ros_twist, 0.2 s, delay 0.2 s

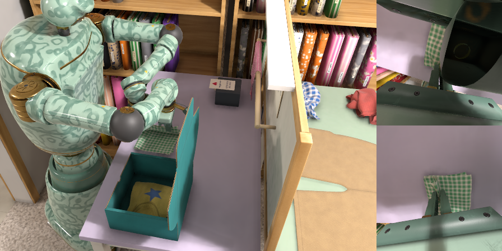R 438 14 70, 0 18 -98, 1 -98 -18, 7. L 341 16 71, 7 18 -98, 1 -98 -18, 4. Base. Camera 675 -936 944, -12 74 -66, 99 17 0

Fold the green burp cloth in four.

right_twist: {linear: {x: -0.010, y: -0.054, z: -0.043}, angular: {x: 0.00, y: 0.00, z: 0.00}}
right_gripper: {position: 0.005}
left_twist: {linear: {x: -0.006, y: -0.055, z: -0.040}, angular: {x: -0.02, y: 0.02, z: 0.00}}
left_gripper: {position: 0.000}
cmd_vel: {linear: {x: 0.000, y: 0.000}, angular: {z: 0.00}}
